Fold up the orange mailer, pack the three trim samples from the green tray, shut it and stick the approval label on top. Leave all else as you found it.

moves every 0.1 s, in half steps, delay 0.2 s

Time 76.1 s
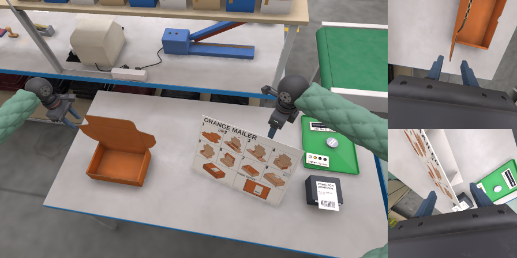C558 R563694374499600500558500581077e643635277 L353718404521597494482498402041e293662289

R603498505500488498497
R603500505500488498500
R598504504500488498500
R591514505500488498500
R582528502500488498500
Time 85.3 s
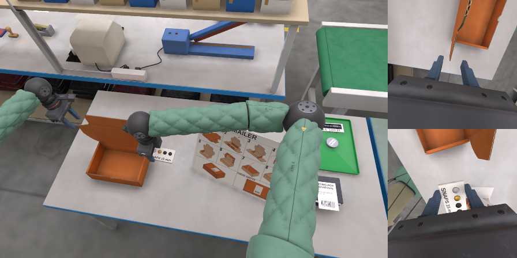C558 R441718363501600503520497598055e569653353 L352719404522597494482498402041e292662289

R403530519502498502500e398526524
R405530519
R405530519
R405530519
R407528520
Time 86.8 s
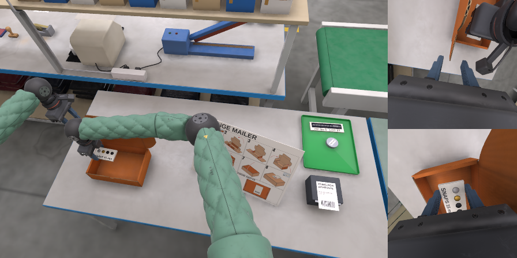C558 R372750382501600503518497598055e495671357 L352719403522597494482498402041e293662289

hold
hold
hold
hold
R506496499
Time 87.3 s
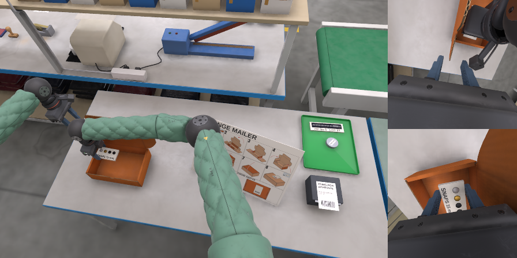C558 R372753384501600504518496598055e494673357 L352719403522597494482498402041e292662289

R509496498
hold
hold
hold
R502528502e478516491
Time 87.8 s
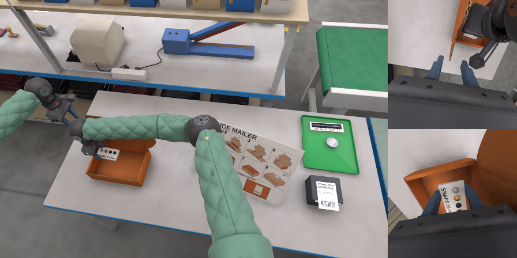C558 R373753384501600504518496598055e495673357 L353719403522597494482498402041e293662289

R503558507e471530485
R503570505e471540481
R502568500
R501556496
R501540496
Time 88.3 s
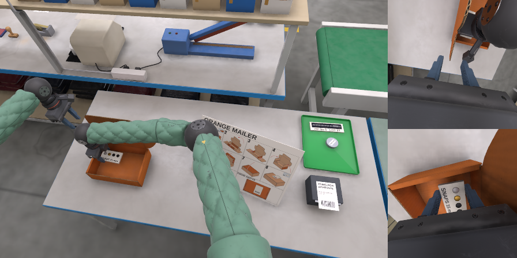C558 R373765385501600503518497598055e493677355 L352719403522597494482498402041e293662289

R502524498
R502512498500500500510
R502504498500500500508
hold
hold
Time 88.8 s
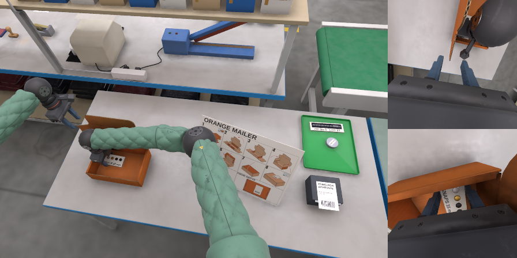C558 R373775385501600503518497598064e491683353 L352719403522597494482498402041e293662289

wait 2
R502474498
R502446498
R502420498e497466512
R503406497e498456516
R507400495e503456515
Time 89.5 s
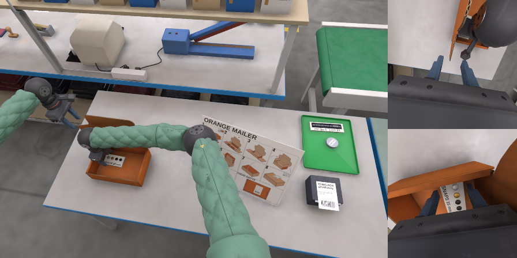C558 R373770385501600503518496598063e492681354 L352719403522597494482498402041e293662289

R516404491e511462513
R544422486e538472513
R573442478e565480513
R590456474
R597458469498500500503
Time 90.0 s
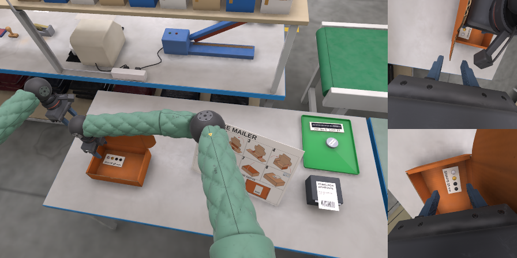C558 R380744383501600504518496598063e506667360 L352719403522597494482498402041e293662289

R600460467
R597460469e586484499
R595460469e585480497
R595460469e584484493
R599462469e589486488
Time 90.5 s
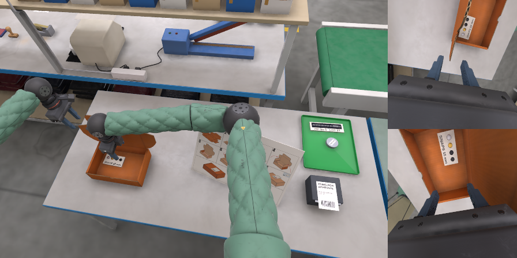C558 R403734376500600504518496598066e528662361 L353719403522597494482498402041e292662289

R599460471e586482485
R597460471
R599460471
R598464473
R600462478498500500500
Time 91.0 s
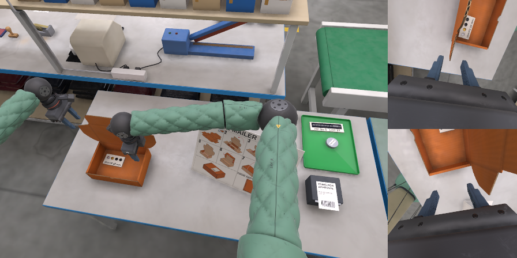C558 R429723368500600504518496598066e554656357 L353719403522597494482498402041e292662289

R598462484e584476466
R599462490498500500503e585472462
R599462496
R598462500
R599464506
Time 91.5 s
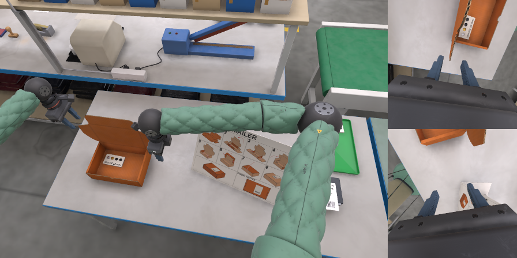C558 R456713363500600503518497598066e581649347 L353719403522597494482498402041e292662289

R598464510
R599464515e570478446
R599464517e568476444
R601466517e562478443
R601468515
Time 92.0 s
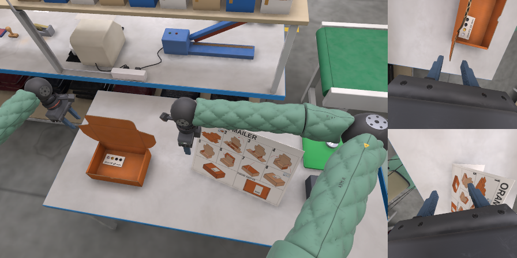C558 R483704366500600502518498598069e604643332 L353718403522597494482498402041e292662289

R601472515
R602476513500500500503
R600480511
R601482509
R601486507498500498500e540488441
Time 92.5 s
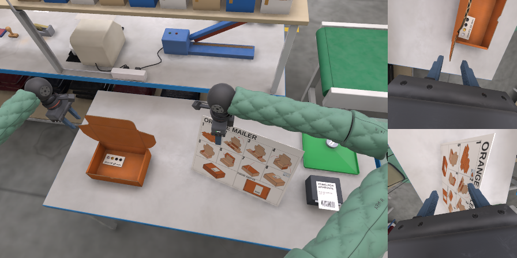C558 R511696371500600502518498598069e624638312 L353718403522597494482498402041e293662289

R601492505
R602494503
R604496501
R606496502
R602498501
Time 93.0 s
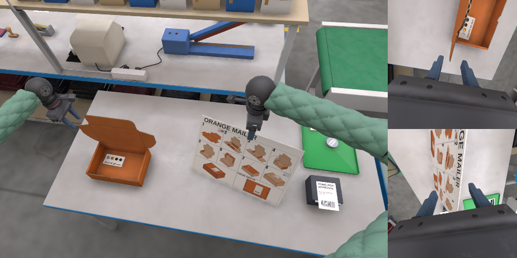C558 R539694373500600501518499598072e637636292 L353718404521597494482498402041e293662289

R600498502500500500500
R606498504500500500503
R602498501
R600498500
R602500503
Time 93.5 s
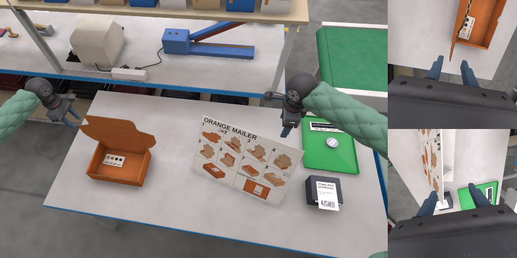C558 R569694375500600501518499598072e645635272 L353718403521597494482498402041e293662289

R601502505
R599510508
R594518511
R587524516
R584530519
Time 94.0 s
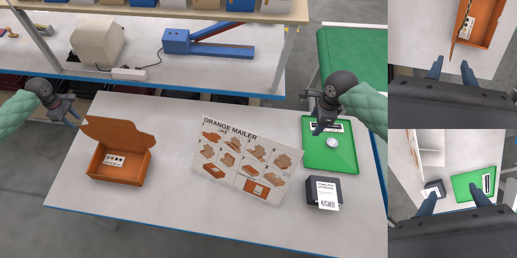C558 R598696377500600501518499598075e649633260 L353718403521597494482498402041e293662289

R581540523
R578546526500498498503
R573554531
R568558534500500500500
R568566536
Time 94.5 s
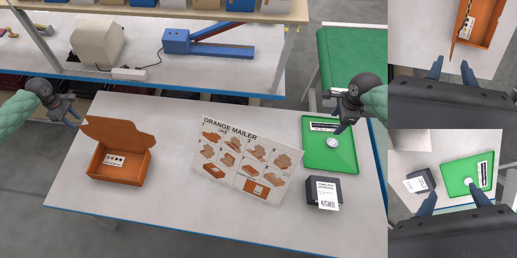C558 R621707383500600501517499599075e649634260 L353718404521597494482498402041e293662289

R565566538e484518562
R566568536500500498500e481518565
R558566534e478520567
R545576527
R531582517
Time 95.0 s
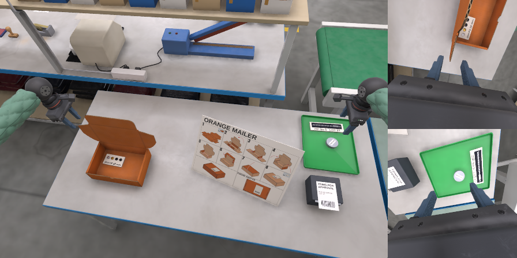C558 R640725394499600500517500599078e646637271 L353718404521597494482498402041e293662289

R515592507
R502598500
R498584498
R498560498
R498530498
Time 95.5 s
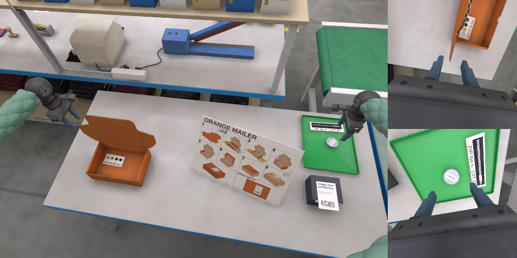C558 R648751399500600500517500599078e641644282 L353718403521597494482498402041e293662289

R497508497
hold
hold
hold
hold
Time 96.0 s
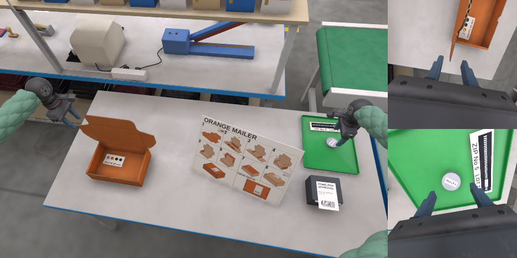C558 R648760399500600500517500599078e640647284 L353718403521597494482498402041e292662289

R496496499
R492494498
R495494497
hold
hold
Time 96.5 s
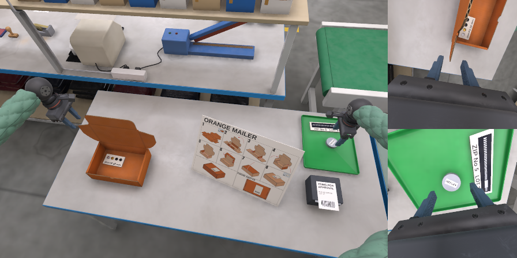C558 R647760399500600500517500599078e640647284 L353718404521597494482498402041e293662289

R499520496
R499544496e480522541
R498550498
R500542498500500500500
R497534497
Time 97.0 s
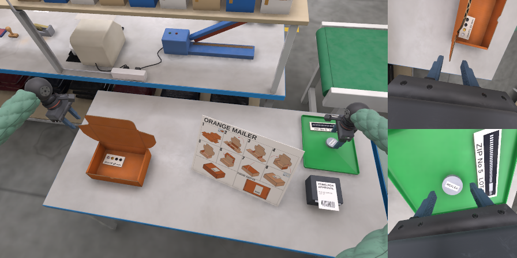C558 R648766398500600500517500599078e638648286 L353719403521597494482498402041e293662289

R499522496500500500469
R498510498
R498502498
hold
R498496498
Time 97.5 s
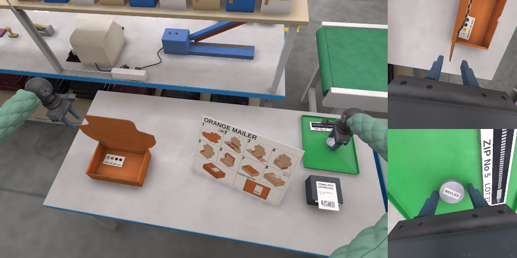C558 R648774398500600500517500599055e636652290 L353718403521597494482498402041e292662289

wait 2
R498468498
R498438498
R498410498
R499392496
R494388492
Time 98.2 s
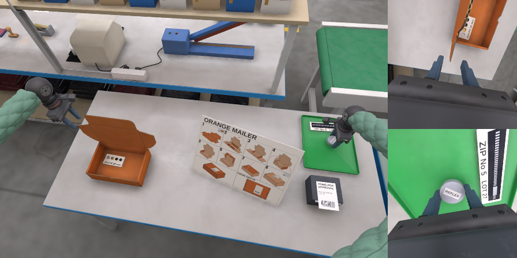C558 R648766398500600500517500599052e639648285 L353719404521597494482498402041e292662289

R486394491502500500500e510472482
R476400486
R466406480
R455410473
R444412467500500500500
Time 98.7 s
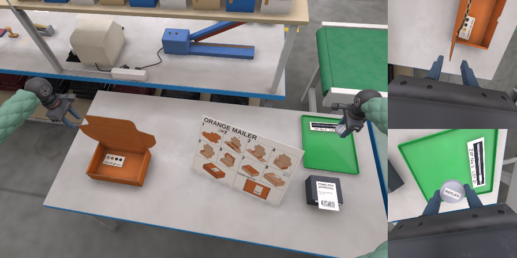C558 R645740397500600501517499599052e644640276 L353718403522597494482498402041e293662289

R437416463
R433420460
R431422460
R430426464500500500500
R426432467
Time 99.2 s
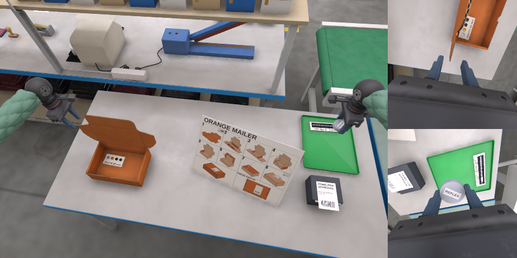C558 R630717388501600502517498599052e648635263 L353718403521597494482498402041e293662289

R423440468
R416448473
R409456477
R406464480
R401472483502500500500
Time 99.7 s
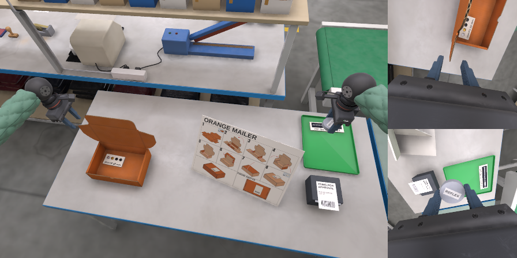C558 R610700379501600502517498599052e649633258 L353718403521597494482498402041e293662289

R400482487
R394488490
R393492494
R391494493e480504571 Le511504513
R391496493
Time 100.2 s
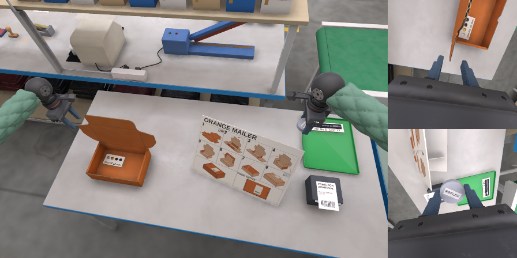C558 R583694375501600503517497598052e647634265 L353718403521597494482498402041e293662289

R389492493502500500500
R389496491
R391496491
R391496493e459506589
R391496493e455502590
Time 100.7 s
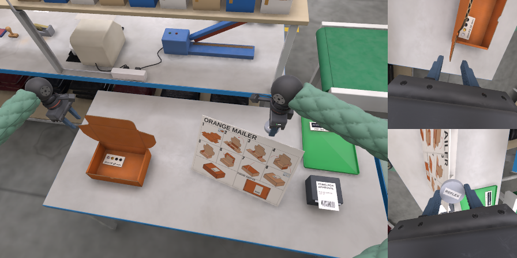C558 R553694374501600503517496598052e641635282 L353719404521597494482498402041e293662289

R389498491e448508593
R392502489502500500500e447510588
R392506488e443510587
R391510485e436510590
R395516484
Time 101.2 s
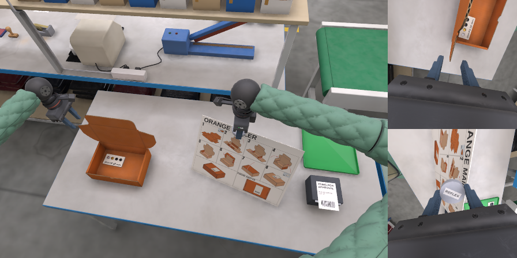C558 R523695372501600504517496598052e630637303 L353719404521597494482498402041e293662289

R395520484
R395522482
R396528478502500500500
R398530479
R400532479e414522571
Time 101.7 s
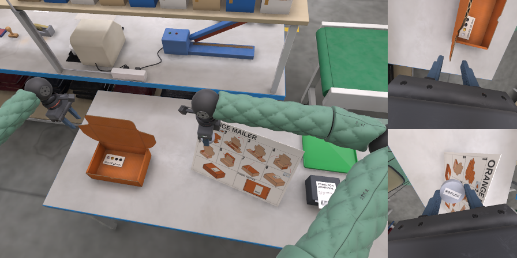C558 R494700369501600504517496598052e613640325 L353718404521597494482498402041e293662289

R400532481
R403532484
R400540487
R402540496502500500500e404530554
R405542501
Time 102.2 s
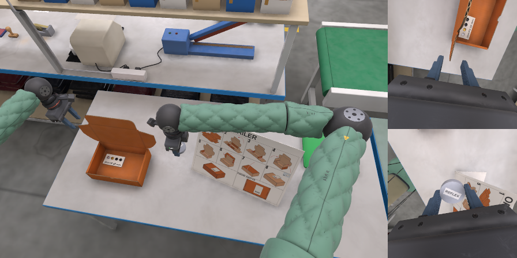C558 R466710364501600505517495598052e590647342 L353719403522597494482498402041e293662289

R406542505
R408546510
R411546514
R412548517e406534526
R412548519504500501500e402530523
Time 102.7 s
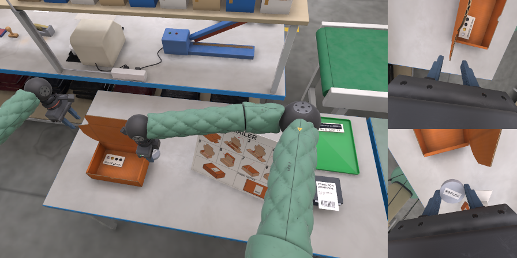C558 R439722365502600505517495598052e564655354 L352719403522597494482498402041e292662289

R413548521e402534516
R415552523e405538511
R432558529e421538504
R456564533e439542498
R482560533e462536495
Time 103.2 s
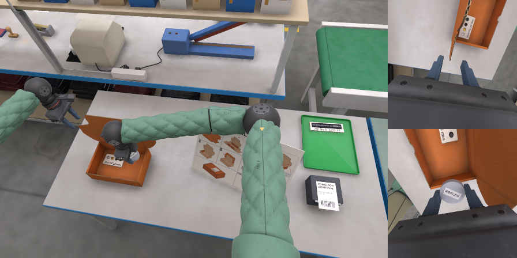C558 R414737370502600506517494598052e538664359 L352719403522597494482498402041e292662289

R502552529
R508528518
hold
hold
hold
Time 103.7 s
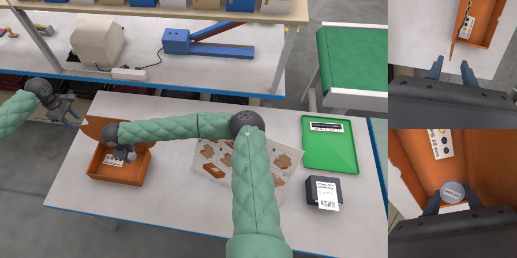C558 R408752378502600506517493598052e530671359 L353719403522597494482498402041e292662289

hold
hold
R506498499
hold
R507496497
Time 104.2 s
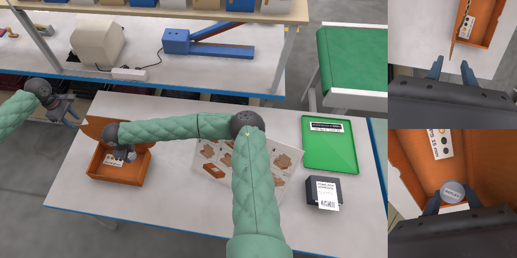C558 R408752378502600507517493598052e530671359 L352719403522597494482498402041e292662289

hold
hold
R500498498
R500510498
R498538500
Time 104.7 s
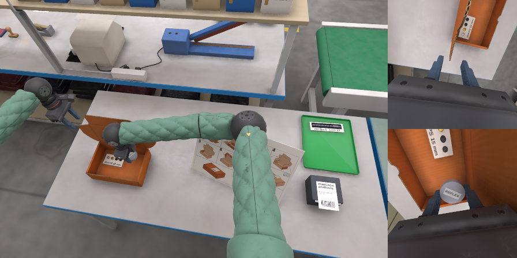C558 R409752378501600507517493598052e531671358 L353719403522597494482498402041e292662289

R498564500
R500572500
R502566498e480536489
R502552498e481528492
R502536498e483524492
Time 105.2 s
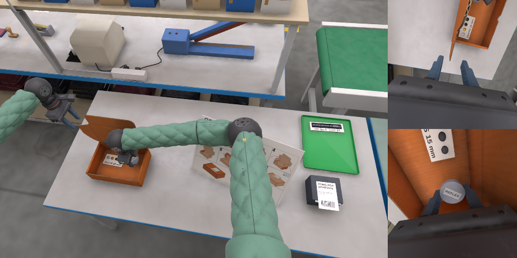C558 R408767379502600506517493598052e529678357 L352719403522597494482498402041e292662289

R502522498e485518494
R500510498502500502510
R500502498500500502509
R503500497500500500500
hold
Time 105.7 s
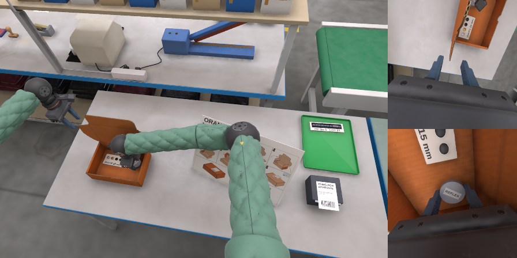C558 R408774378501600507517493598053e527682355 L353719403522597494482498402041e292662289

R502496498
hold
hold
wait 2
R502474498
R502448498
